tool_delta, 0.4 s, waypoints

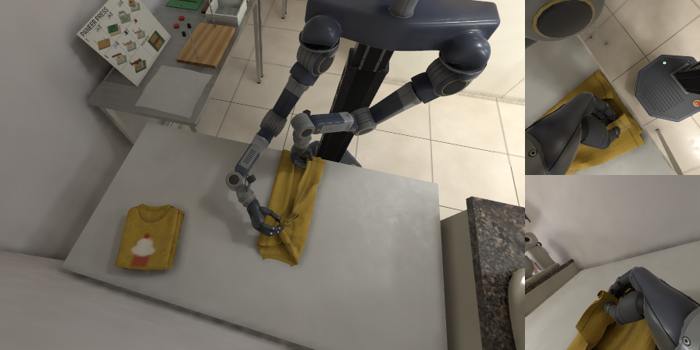R 43 874 226, 90 37 -23, -18 -16 -97, 6, tips 15 38 123, 21 59 125, 4 59 125, -13 58 122, -28 60 109. L 178 907 523, 65 74 -17, 73 -67 -16, 4, tips 15 -39 123, 21 -58 125, 4 -58 125, -12 -58 121, -28 -58 109. Base. Camera 943, -2 90 44, 100 3 0

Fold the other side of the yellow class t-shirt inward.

R487498481502486500513t500492502i500505500m500505500r500506500l500506500 L500498489505500500519t500511501i500492501m500493501r500491500l500490500 B500500500
